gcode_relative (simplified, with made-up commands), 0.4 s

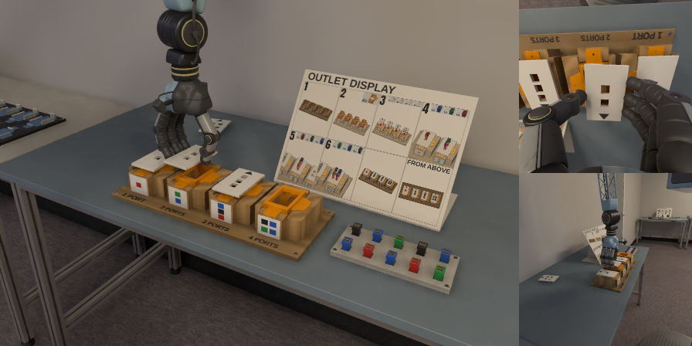R 515 8 116, 0 -1 -100, -14 99 -1, 65, tips 0 -45 176, 30 43 178, 0 43 178, -30 43 178. Camera -120 -791 577, 66 60 -46, 68 -74 1

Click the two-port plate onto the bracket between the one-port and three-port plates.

G91 G1 X-2.6 Y-16.3 Z-1.4 A0.3 B-0.1 C3.5 S49.7
